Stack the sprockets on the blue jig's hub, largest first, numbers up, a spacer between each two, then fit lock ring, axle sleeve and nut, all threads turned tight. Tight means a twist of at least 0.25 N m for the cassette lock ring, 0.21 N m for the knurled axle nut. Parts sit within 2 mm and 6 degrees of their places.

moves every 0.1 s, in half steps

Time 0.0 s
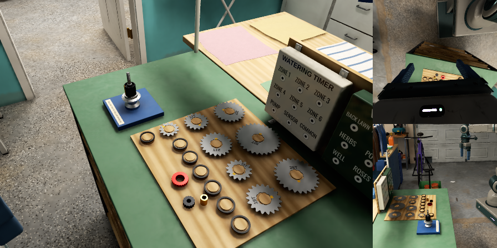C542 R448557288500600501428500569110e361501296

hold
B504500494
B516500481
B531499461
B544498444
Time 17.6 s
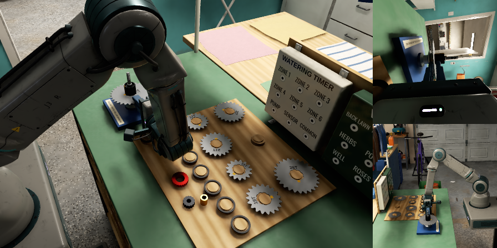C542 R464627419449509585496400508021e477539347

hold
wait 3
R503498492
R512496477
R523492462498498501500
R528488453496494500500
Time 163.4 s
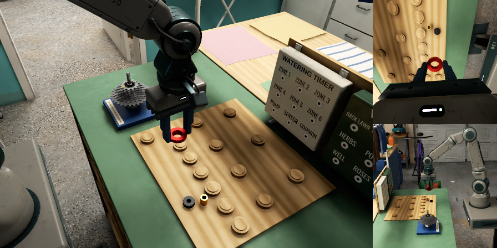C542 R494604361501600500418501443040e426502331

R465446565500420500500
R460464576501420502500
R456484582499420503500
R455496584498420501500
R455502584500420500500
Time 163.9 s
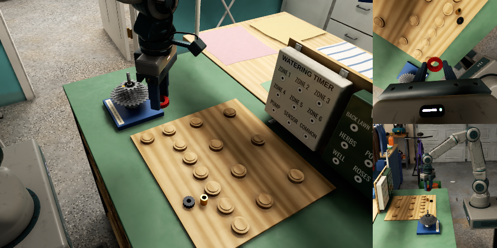C542 R485598378501600499468499405040e421501333

R455502584503420501500
R454502585501420502500
R452504586500420500500
R451504590500420500500
R450502593501420502500
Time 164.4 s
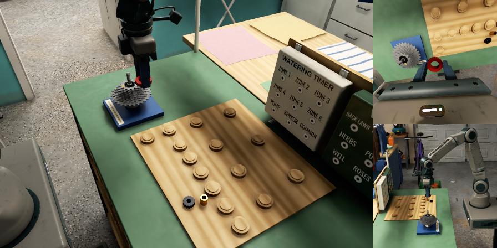C542 R472599403501600499544499410040e425502338

R448502596501420502500
R446504597501424502500
R451508588503434501500
R459514576503448501500
R471526554500466500500
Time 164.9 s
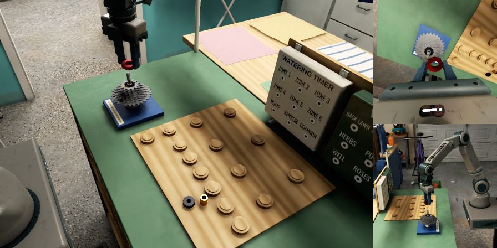C542 R461601425500600499586499449040e434507348

R481540536500482500500
R489556520
R495566509
R499558503
R502542499
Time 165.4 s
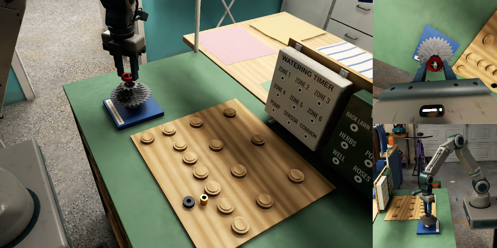C542 R459614429500600499588499453040e441512355

R500520500
hold
hold
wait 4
R502502499
R502506499
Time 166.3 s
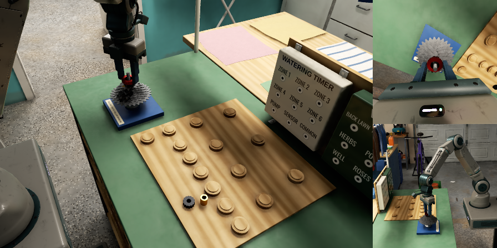C542 R459616429501600499588499453040e442513356

R502510499498500501500
R500512500
R500510500
hold
R500500500
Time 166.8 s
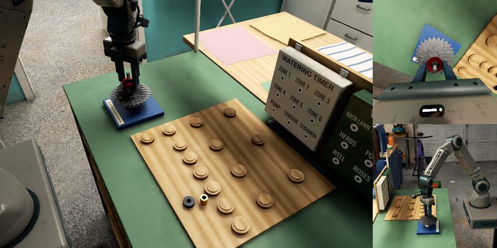C542 R459618429500600499588499453040e443514357

hold
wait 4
R500500500502544499500
R500500500502588499500
R500500500502614499500
R500500500502614499500
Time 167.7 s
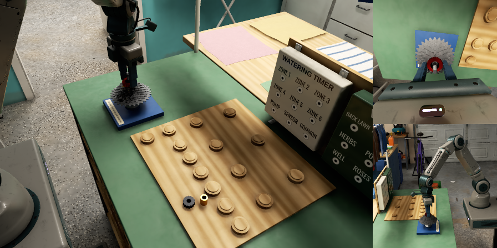C542 R459618429500600500556500417040e439512358

R500500500502614499500
R500500500500614500500
R500502500500616500500
R500502500500616500500
R500502500500616500500
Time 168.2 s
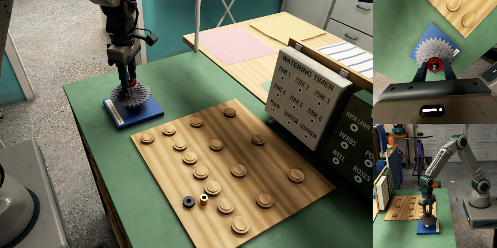C542 R459618429500600500460500408040e433511361

R500502500500616500500
R500502500500614500500
R500502500500614500500
R500502500500616500500
R500502500498616501500
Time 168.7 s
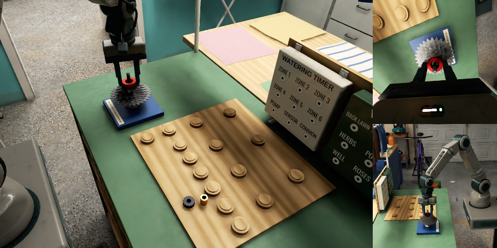C542 R459618429500600501401501485040e427510364

R500502500498614501500
R502502499500614500500
R502502499500616500500
R502502499500616500500
R502502499500616500500
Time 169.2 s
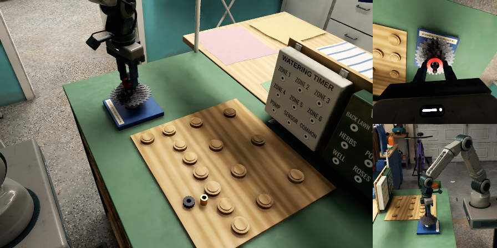C542 R459618429500600501435500576040e423510366

R502502499500614500500
R502502499500614500500
R502502499500616500500
R502502499500616500500
R502502499500616500500
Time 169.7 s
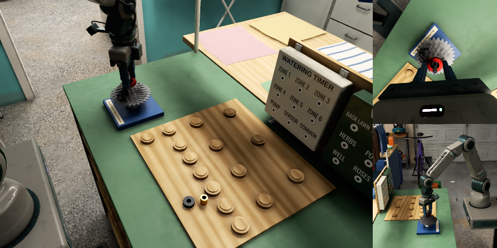C542 R459618429500600501529499596040e418511369

R502502499500614500500
R502502499500614500500
R502502499499616498500
R502502499497616499500
R502502499500616500500e470510521
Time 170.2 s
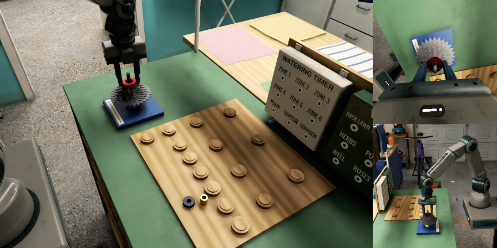C542 R459618429500600500597500526040e412511372

R502502499500614500500
R502502499500616500500
R502502499500608500500
R502502499500570500500e476510519
R502502499500528500500
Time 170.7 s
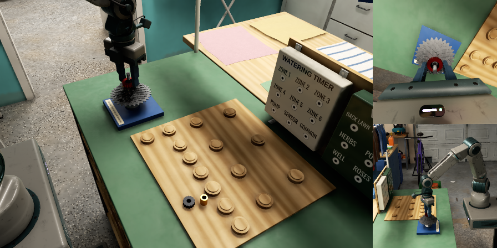C542 R459618429500600501581500441040e405514377

hold
hold
R502500499
hold
hold
hold
R500500500
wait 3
R502500499500500500510
hold
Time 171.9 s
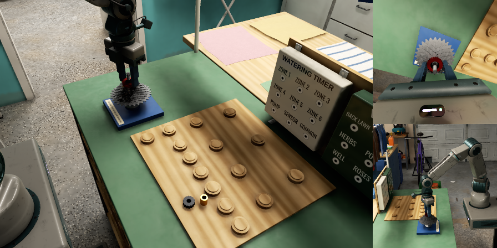C542 R459618429500600501579500439042e404514377

hold
hold
hold
R500498500500470500500
R500498500498422501500
R502498499500388500500
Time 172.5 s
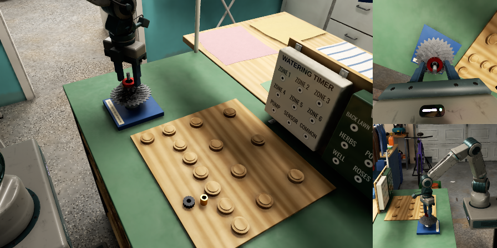C542 R459618429500600500591500459050e406513376

R502498499500376500500
R500498500500376500500
R500500500500374500500
R500500500501374502500
R499500498499374503500
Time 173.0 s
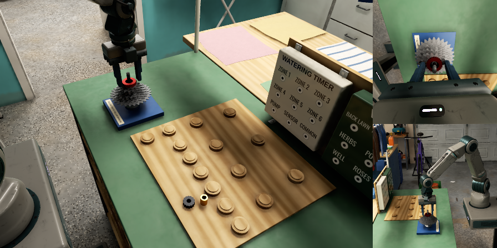C542 R459618429501600500578499563050e413511372

R500500500498376501500
R498500501500376500500
R500498500501374502500
R499498498501374502500
R500500500501374502500
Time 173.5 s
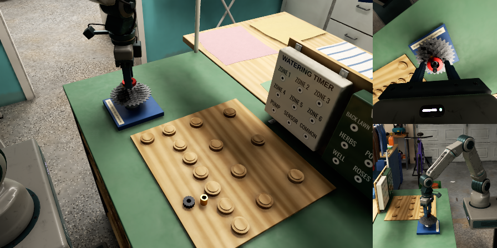C542 R459618429500600500480500598050e419510368

R500502500500376500500
R502500499500376500500
R500500500500374500500e514500492
R500500500500374500500
R498500501500374500500
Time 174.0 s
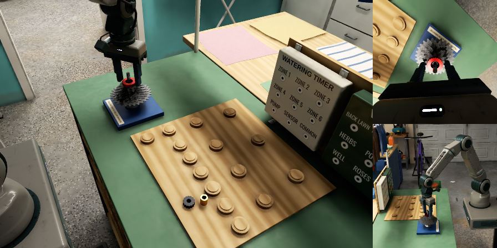C542 R459618429501600500404501527050e424510365

R500500500500376500500
R500500500501376502500
R500500500501374502500
R502498499500374500500
R500498500500374500500
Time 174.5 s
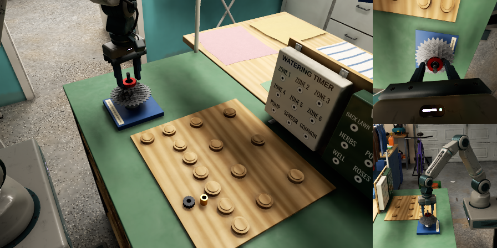C542 R459618429500600500432500427050e430511362

R500500500500374500500
R500500500500374500500
R500500500500376500500
R499498498503376501500e521502489
R500500500503374501500
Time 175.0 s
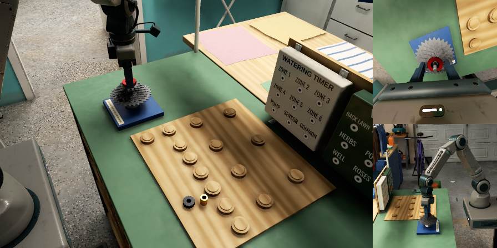C542 R459618429500600500534500406050e436512359

R500500500502374499500
R500502500500376500500
R500502500500406500500
R500502500500452500460
R500500500500486500460
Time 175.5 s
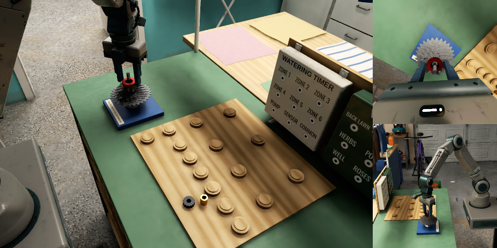C542 R459618429501600500594499466041e442513357

R500500500500500500460
hold
hold
hold
R499500498500544500500
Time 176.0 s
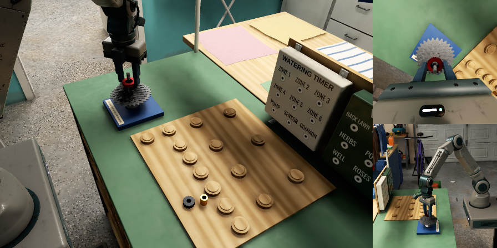C542 R459618429501600500593499464040e442513357

R499500498500586500500
R499500498500610500500
R499500498500612500500
R499500498498612501500
R499500498498612501500
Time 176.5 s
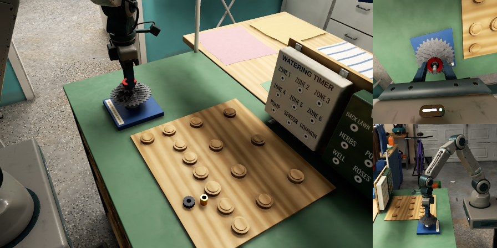C542 R459618429500600500526500403040e436511359

R499500498500612500500
R500500500500612500500
R500500500498610501500
R500500500498610501500
R500502500498612501500
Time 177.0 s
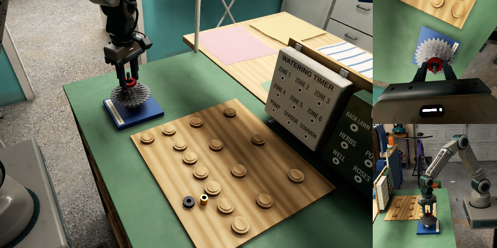C542 R459618429500600501435501424040e431510362

R500502500498612501500
R500502500498612501500
R500502500498610501500
R500502500498612501500
R501502502500612500500
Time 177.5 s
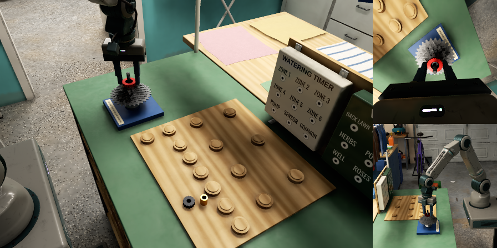C542 R459618429501600500401501512040e426510365

R501502502500612500500
R501502502500610500500
R503502501500610500500
R503502501500612500500
R503502501499612498500
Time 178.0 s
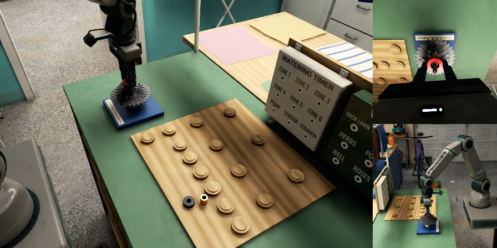C542 R459618429500600500454500589040e421510367

R503502501499612498500
R502502499499612498500
R502502499499612498500
R504502498499610498500
R504502498499610498500
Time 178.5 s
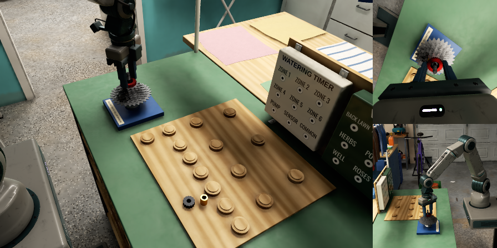C542 R459618429500600500547500588040e416511370

R504502498499612498500
R504502498499612498500
R504502498500612500500
R503502497499612498500
R503502497499612498500
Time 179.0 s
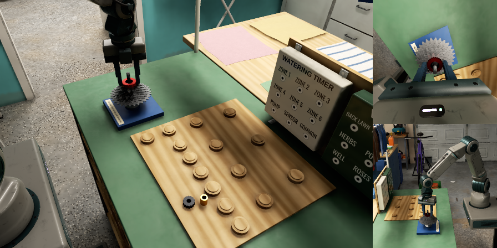C542 R459618429500600500599500510040e411512373

R503502497499612498500
R503502497499612498500
R503502497499604498500e458518529
R501502497499568498500
hold
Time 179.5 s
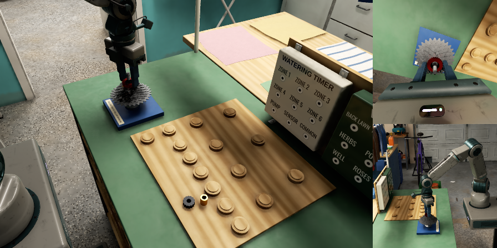C542 R459618429500600501578500438040e403515378

hold
hold
R500500500500500500500
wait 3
R500500500500500500510
hold
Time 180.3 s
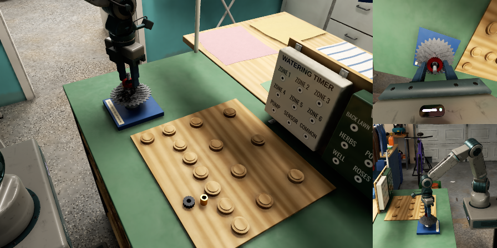C542 R459618429500600501577500436043e403515378

hold
hold
R501500497500482500500
R501498497498436501500
R501498497498396501500
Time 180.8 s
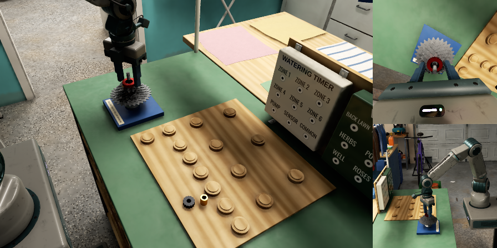C542 R459618429500600500592500460050e404514378

R502498499500378500500
R500500500500374500500
R500500500500374500500
R500500500501374502500
R500500500499374503500
